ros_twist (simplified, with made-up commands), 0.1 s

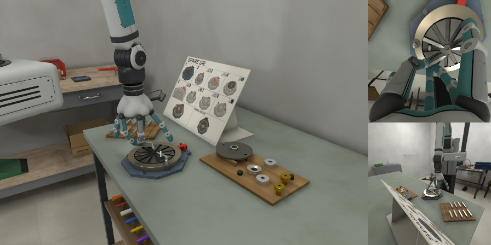R 448 3 68, 0 0 -100, -94 -34 0, 5, tips 0 -10 146, 93 -31 144, 6 9 146, -6 9 146, -89 -29 145. Base. Camera -108 -552 433, 76 53 -37, 56 -83 -3

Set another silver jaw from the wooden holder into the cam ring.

twist: {linear: {x: -0.003, y: -0.005, z: -0.010}, angular: {x: 0.00, y: 0.00, z: 0.00}}
gripper: {position: 0.000}
thumb: {thumb_x: 0.000, thumb_y: 0.000, thumb_z: 0.000}
index: {index_x: 0.000, index_y: 0.000, index_z: 0.000}
middle: {middle_x: 0.000, middle_y: 0.000, middle_z: 0.000}
ring: {ring_x: 0.000, ring_y: 0.000, ring_z: 0.000}
little: {little_x: 0.000, little_y: 0.000, little_z: 0.000}
cmd_vel: {linear: {x: 0.000, y: 0.000}, angular: {z: 0.00}}
